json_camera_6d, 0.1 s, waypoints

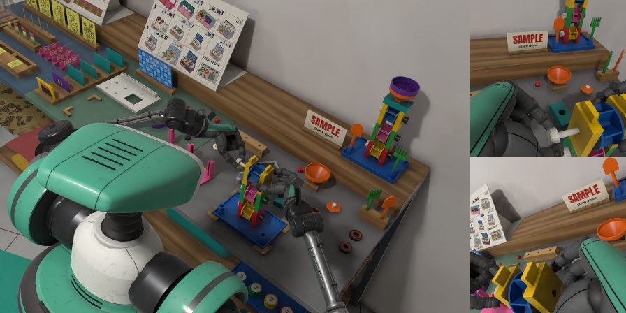R 79 58 1258, -76 -18 62, 63 -47 62, 35, tips 15 13 124, 15 82 126, 6 44 67, -10 41 60, -22 41 54. L 9 10 1295, 42 87 25, -64 48 -60, 8, tips 16 -30 124, 15 -62 125, 7 -45 62, -10 -43 56, -22 -42 50. Base. Camera 1079, 10 -73 -67
{"right": {"position": [0.079, 0.058, 1.258], "rotation": [-0.178, -0.864, -0.472, 0.626, -0.469, 0.623], "gripper": 0.035, "thumb": [0.015, 0.013, 0.124], "index": [0.015, 0.082, 0.126], "middle": [0.006, 0.044, 0.067], "ring": [-0.010, 0.041, 0.060], "little": [-0.022, 0.041, 0.054]}, "left": {"position": [0.009, 0.010, 1.295], "rotation": [0.645, -0.097, -0.758, -0.636, 0.482, -0.603], "gripper": 0.008, "thumb": [0.016, -0.030, 0.124], "index": [0.015, -0.062, 0.125], "middle": [0.007, -0.045, 0.062], "ring": [-0.010, -0.043, 0.056], "little": [-0.022, -0.042, 0.050]}, "base": [0.000, 0.000, 0.000]}

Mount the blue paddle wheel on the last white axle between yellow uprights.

{"right": {"position": [0.079, 0.059, 1.258], "rotation": [-0.180, -0.863, -0.471, 0.624, -0.471, 0.623], "gripper": 0.021, "thumb": [0.015, 0.018, 0.124], "index": [0.015, 0.078, 0.125], "middle": [0.006, 0.044, 0.069], "ring": [-0.009, 0.040, 0.061], "little": [-0.021, 0.041, 0.054]}, "left": {"position": [0.015, 0.013, 1.292], "rotation": [0.647, -0.101, -0.756, -0.631, 0.487, -0.605], "gripper": 0.000, "thumb": [0.017, -0.042, 0.121], "index": [0.017, -0.051, 0.122], "middle": [0.007, -0.045, 0.062], "ring": [-0.011, -0.044, 0.055], "little": [-0.022, -0.042, 0.050]}, "base": [0.000, 0.000, 0.000]}
